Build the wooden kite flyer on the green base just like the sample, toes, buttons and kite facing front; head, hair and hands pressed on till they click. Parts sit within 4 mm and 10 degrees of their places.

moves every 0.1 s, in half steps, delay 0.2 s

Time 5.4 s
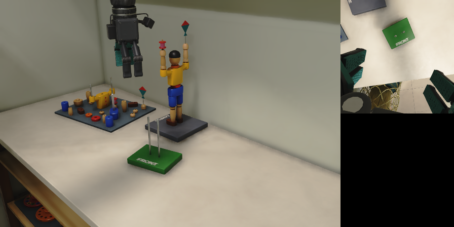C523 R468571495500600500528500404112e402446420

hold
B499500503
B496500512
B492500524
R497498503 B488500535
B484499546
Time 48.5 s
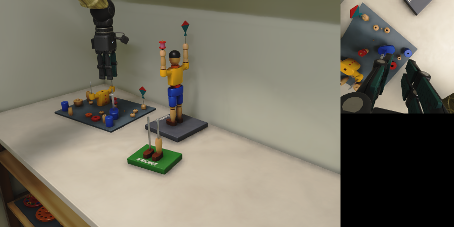C523 R436598582499600499476499403028e390471496

R438520602503484501500
R436522603502482499500e479560559
R436522603502482499500
R437524600502484499500
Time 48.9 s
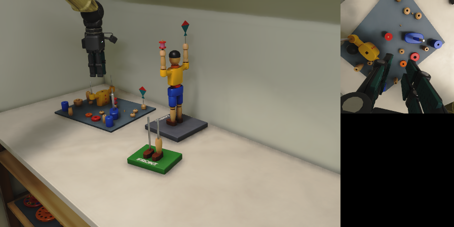C523 R421603605499600499489499401028e384483510

R445542591502486499500
R450562578502486499500
R465576556502490499500
R480578533502494499500
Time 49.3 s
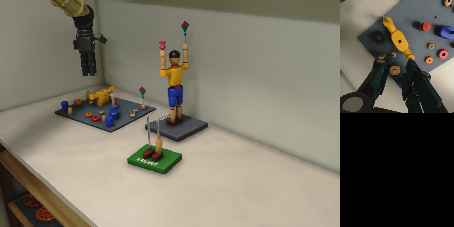C523 R408609627500600499502499400028e378499524

R494560513
R499538503
R502520499
R501510497
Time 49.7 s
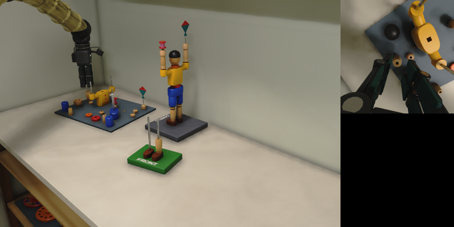C523 R402625636500600499507499400028e377513532

hold
R500500500
hold
hold
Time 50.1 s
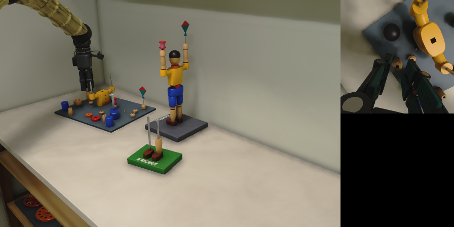C523 R402628636500600500507500400028e377515532

R499516498
R497530497
R497534499
R500526500
R499518498
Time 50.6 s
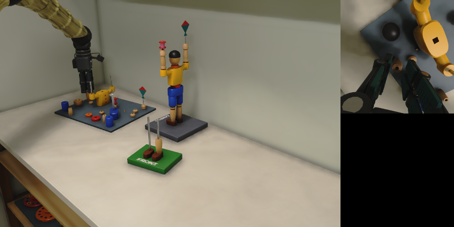C523 R402631636500600500507500400028e377516533

R500508500
R500502500
hold
hold
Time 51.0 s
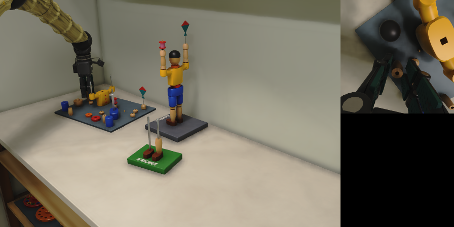C523 R402635636500600500507500400028e377519534

hold
R500500500500500500484
hold
hold
hold
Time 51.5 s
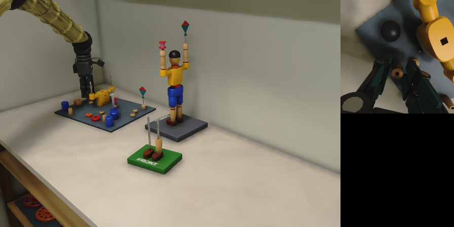C523 R402636636500600500507500400024e377519534

hold
R500498500500500500492
R500490500
R500476500
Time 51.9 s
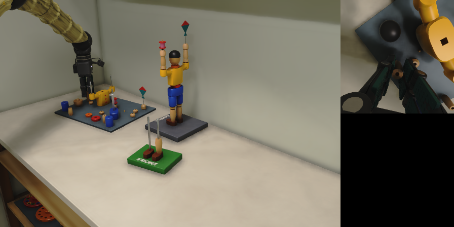C523 R402636636500600500507500400018e377519534

R500454500
R499430498e502460482
R505410490500502500500
R514398475500504500500
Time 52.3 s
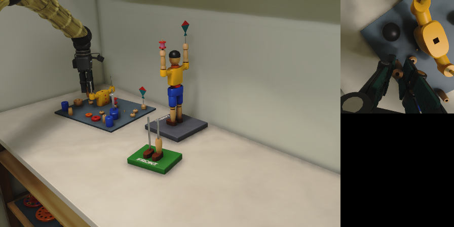C523 R402628636500600500507500400018e377516533

R525404454498506501500
R540422431498508501500
R553448414498512501500
R559472401498514501500
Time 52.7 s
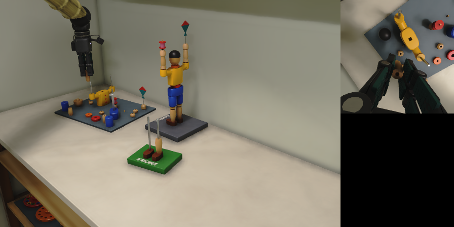C523 R406607628500600500504500400018e377500525

R563484395498514501500
R564488393498514501500e536440435
R564488393498516501500e536446435
R562490393500516500500e530452437
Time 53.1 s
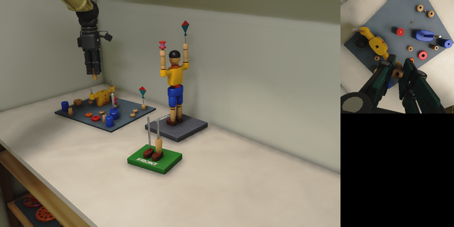C523 R419601606500600500493500400018e382483511

R562490393500514500500e527456436
R562488393498514501500e526460439
R562488393497516499500e526462439
R562488393497516499500e526466439
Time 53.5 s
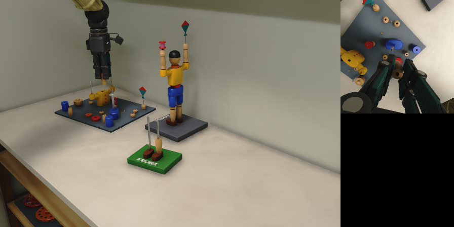C523 R433599582500600501482501402018e389472497

R561488394498514501500
R563488395498514501500
R565488394497514499500
R563488395497514499500
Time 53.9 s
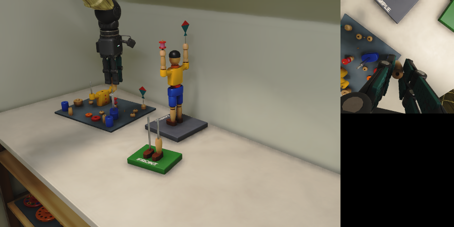C523 R447596558500600501471501404018e395464482

R561488396499516498500
R562488393499516498500e527482434
R562488393498514501500
R563488395498514501500
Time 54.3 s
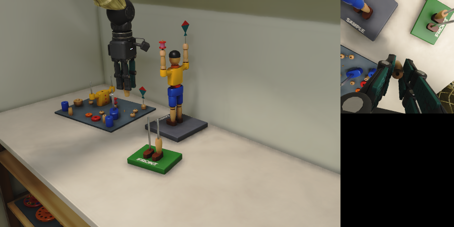C523 R461594535500600501460501409018e400459468

R558490404497514499500
R548492418497512499500
R537494439497508499500
R524502461499506498500
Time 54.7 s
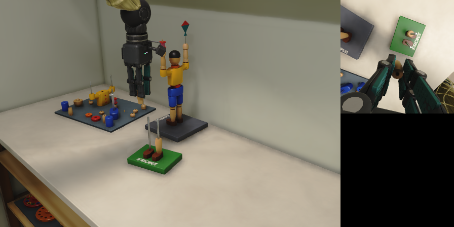C523 R474592512500600500450500413018e406456454

R512510481
R502516495
R500514500
R500510500
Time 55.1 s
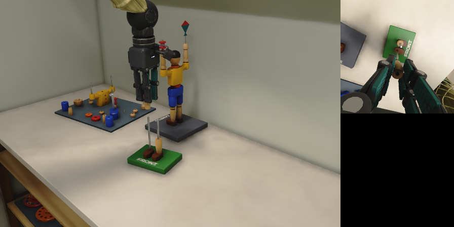C523 R479593505500600500447500415018e408455449

hold
R498500501
hold
hold
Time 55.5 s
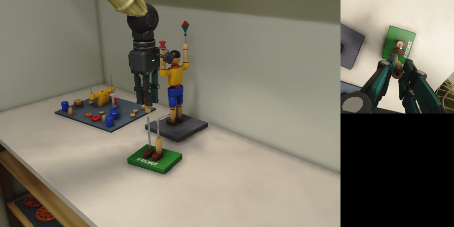C523 R479595504500600500447500415018e409456450

hold
R500506500499500503500
R500514500e513510501
R500516500e511508502
R498514501e508506504
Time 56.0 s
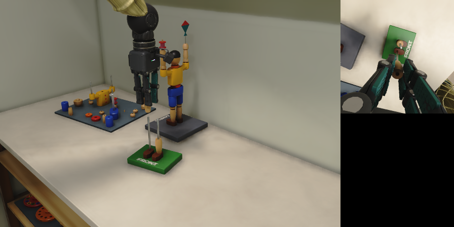C523 R479595505500600500447500415018e409457450

R498512501e508506504
R498512501e506506504
R498514501e507506506
R499516498e508508505
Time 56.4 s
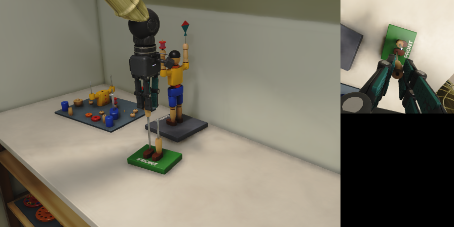C523 R479599505499600500447499415018e411458451

R500510500e506506504
Re503502501
R498498501
hold
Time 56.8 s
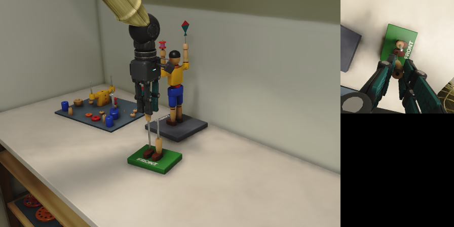C523 R479602505499600499447499415018e413460452

hold
hold
R500518500
R498538501
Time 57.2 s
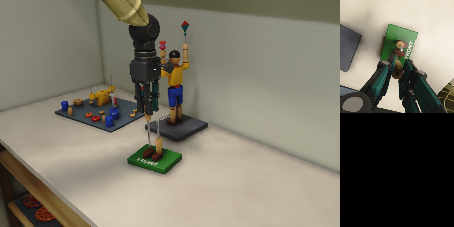C523 R479602505499600500447499415018e413460452

R498554501
R500560500
R500562500500500500500
R497560499e530534518
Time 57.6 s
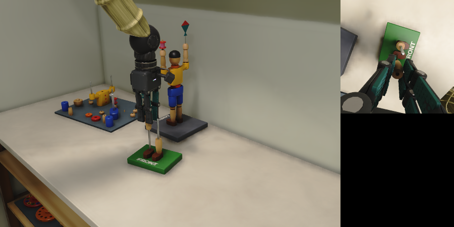C523 R479611505499600499447499415018e416463455

R497554499
R499546498
R498532501
R498518501
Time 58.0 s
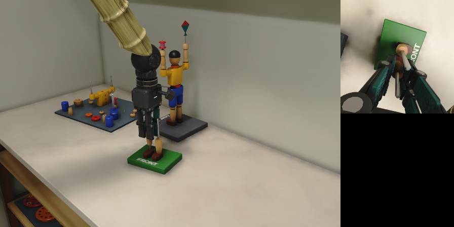C523 R479624505499600499447499415018e422470460

R497508499
R497502499500500500510
hold
hold
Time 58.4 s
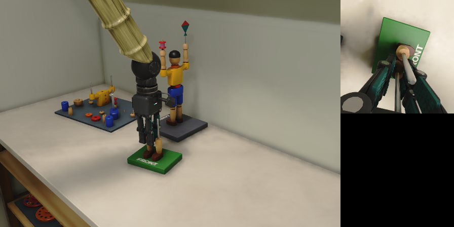C523 R479628505499600499447499415018e424473462

R500498500
hold
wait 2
R498478501
R498454501
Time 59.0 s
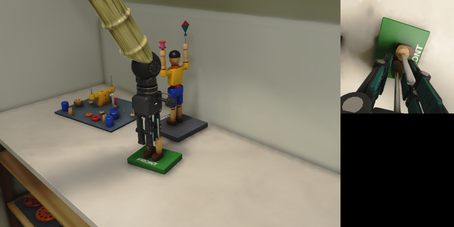C523 R479628505499600499447499415028e424473462

R498426501
R499406503e461454465
R494396513500498500500e455452466
R485396527500496500500e449454478
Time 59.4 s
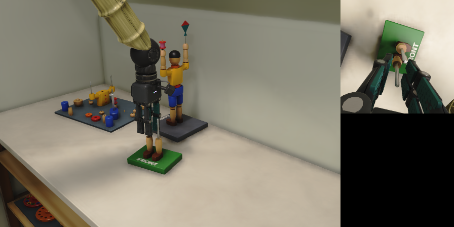C523 R479616505499600499447499415028e420468459

R470410550498494501500e448464498
R456432570498492501500
R445464587500490500500
R442490596500488500500
